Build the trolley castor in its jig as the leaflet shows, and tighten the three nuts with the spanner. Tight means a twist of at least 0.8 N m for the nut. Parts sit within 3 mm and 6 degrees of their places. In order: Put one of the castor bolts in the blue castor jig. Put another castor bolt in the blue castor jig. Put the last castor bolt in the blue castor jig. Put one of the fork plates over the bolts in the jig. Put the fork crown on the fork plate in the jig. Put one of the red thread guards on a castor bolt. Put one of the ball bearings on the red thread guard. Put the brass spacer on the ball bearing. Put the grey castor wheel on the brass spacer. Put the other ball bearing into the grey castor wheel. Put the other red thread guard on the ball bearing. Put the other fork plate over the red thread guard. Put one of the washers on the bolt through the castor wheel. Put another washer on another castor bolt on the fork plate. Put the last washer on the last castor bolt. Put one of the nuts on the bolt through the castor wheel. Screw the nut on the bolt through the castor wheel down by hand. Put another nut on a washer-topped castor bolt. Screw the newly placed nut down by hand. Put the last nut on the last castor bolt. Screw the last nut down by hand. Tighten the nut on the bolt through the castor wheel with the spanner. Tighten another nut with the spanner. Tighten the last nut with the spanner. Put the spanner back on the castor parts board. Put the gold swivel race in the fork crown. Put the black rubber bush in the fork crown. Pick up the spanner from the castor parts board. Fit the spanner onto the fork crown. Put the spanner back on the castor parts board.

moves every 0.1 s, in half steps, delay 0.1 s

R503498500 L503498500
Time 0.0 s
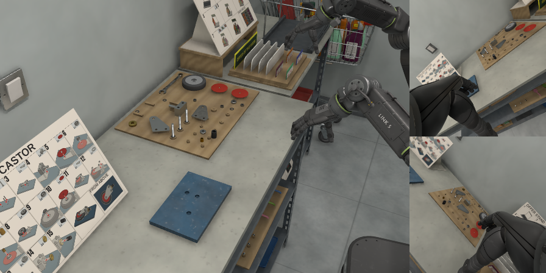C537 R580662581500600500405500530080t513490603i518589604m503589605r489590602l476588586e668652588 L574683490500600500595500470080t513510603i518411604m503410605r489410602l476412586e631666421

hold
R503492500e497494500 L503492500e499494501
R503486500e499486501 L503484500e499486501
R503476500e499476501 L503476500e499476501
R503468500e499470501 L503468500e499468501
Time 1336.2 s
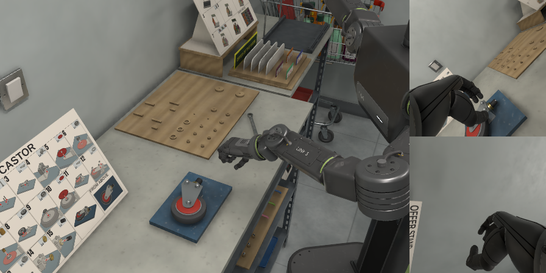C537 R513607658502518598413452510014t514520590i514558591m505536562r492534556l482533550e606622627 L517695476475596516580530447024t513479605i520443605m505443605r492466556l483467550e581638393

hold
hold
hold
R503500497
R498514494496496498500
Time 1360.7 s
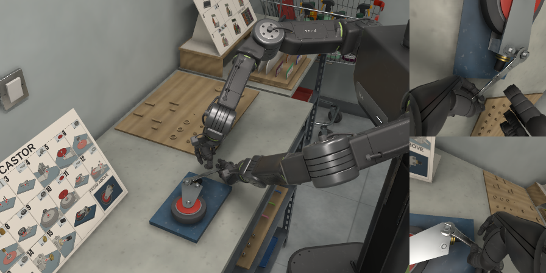C537 R499712491507596474456526586010t514523591i514556591m506536562r492534556l482533550e544635542 L511717501452500588500400500000t513464604i520450605m506456605r491466555l482467550e564644417

L510502481499518501500t503478487i498511495m499511493l501500498
L507502478499518501500t502481489m498510495r500500498l501500498
L505500482r500500498e532556469
L505500488t499510503i501496501m500500502r500500503l500500503e521536481
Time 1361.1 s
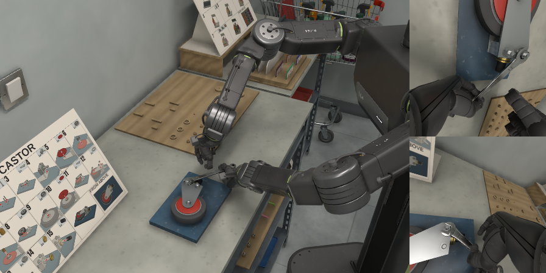C537 R499712491507596474456526586010t514523591i514556591m506536562r492534556l482533550e544635542 L513718498462501593500400501000t514457601i519453604m505458603r491466552l483467548e570654409

Lt499498500i500501500m498501500r500500503l500500502e510516491
Lt500488494i499507498m498506496r500499500l500499500
Lt502478488i498512495m499511492r500500497l501500498
Lm499510493l501500498
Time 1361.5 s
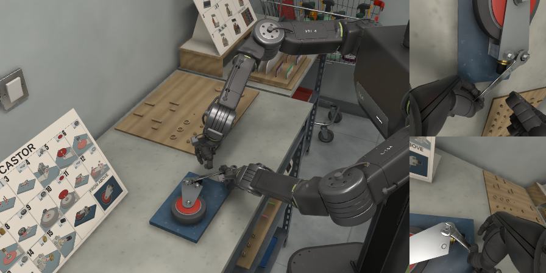C537 R499712491507596474456526586010t514523591i514556591m506536562r492534556l482533550e544635542 L513718497464501593500400501000t514458602i519452604m505458604r491466554l482467549e572657407

Lm500510494r500500498l500500498
Lr500500498l500500498
Lm499509495r500500498
L504498499500502500500r500500498l500499498
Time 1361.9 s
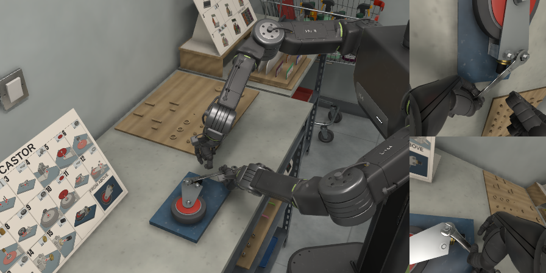C537 R499712491507596474456526586010t514523591i514556591m506536562r492534556l482533550e544635542 L513718497464501593500400501000t514456601i520453604m504459603r492466551l482467546e572657407

L507498493500508500500r500499498
L509498486500514500500l500499498
L509498486501512499500t503484490r500499499
L508498491r500499499l500499499
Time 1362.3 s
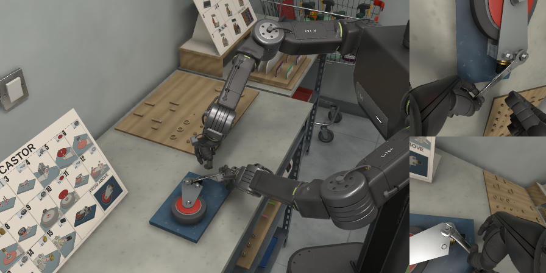C537 R499712491507596474456526586010t514523591i514556591m506536562r492534556l482533550e544635542 L513718496468501595500400501000t513455600i520453604m503459603r492466548l482466544e574660406

hold
Lr500499499
hold
hold
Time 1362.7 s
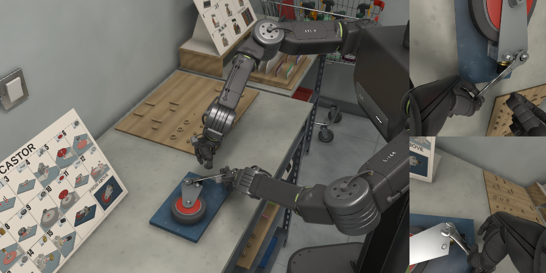C537 R499712491507596474456526586010t514523591i514556591m506536562r492534556l482533550e544635542 L514718495471500596500400500000t513455600i520453604m503459603r492465547l482465543e575662405

L506500492500508500500
L508498485500514500500
L508498485500514500500
hold
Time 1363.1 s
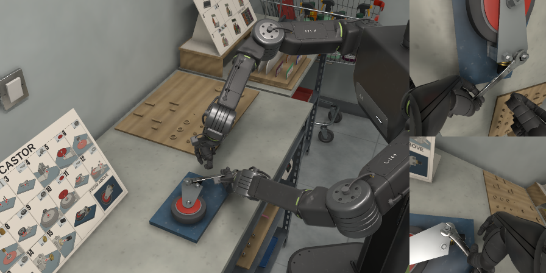C537 R499712491507596474456526586010t514523591i514556591m506536562r492534556l482533550e544635542 L514718494476500597500400500000t513455600i520453604m503459603r492464547l482465543e576663404

hold
hold
hold
L505500490499508499500
L507498483500514500500
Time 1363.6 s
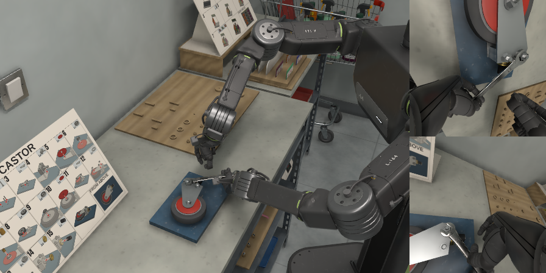C537 R499712491507596474456526586010t514523591i514556591m506536562r492534556l482533550e544635542 L515718493478500598500400500000t513455600i520453604m503459603r492464547l482465543e577664404

L508498485500514500500
hold
hold
hold
